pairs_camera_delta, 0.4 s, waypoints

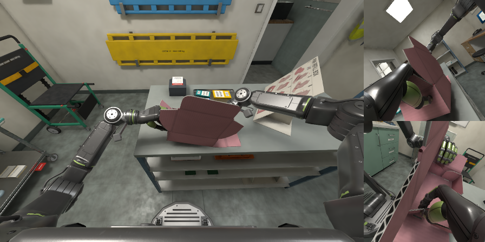R 138 67 589, -8 85 52, -100 -7 -3, 0, tips 10 38 124, 23 45 122, 9 53 123, -10 43 56, -22 42 51. L -52 20 530, 72 42 55, -69 53 50, 34, tips 14 -18 125, 21 -67 125, 4 -67 125, -12 -65 122, -28 -67 109. Base. Head 0 49. Camera 1389, 0 -66 -75

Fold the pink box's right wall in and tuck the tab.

R: position x=-1 y=+7 z=+7 rotation rx=-0.4 ry=+0.0 rz=-0.1 thumb thumb_x=+9 thumb_y=+32 thumb_z=-16 index index_x=-3 index_y=-7 index_z=-4 middle middle_x=-4 middle_y=-12 middle_z=-6 ring ring_x=+0 ring_y=+0 ring_z=+0 little little_x=+0 little_y=+0 little_z=+0 | L: position x=+6 y=+2 z=+5 rotation rx=+0.0 ry=+0.4 rz=+0.3 grip=-15 thumb thumb_x=+1 thumb_y=-13 thumb_z=-2 index index_x=+0 index_y=+1 index_z=+0 middle middle_x=+0 middle_y=+0 middle_z=+0 ring ring_x=+0 ring_y=+0 ring_z=+0 little little_x=+0 little_y=+0 little_z=+0 | base forward=+0 left=+0 turn_left=+0.0
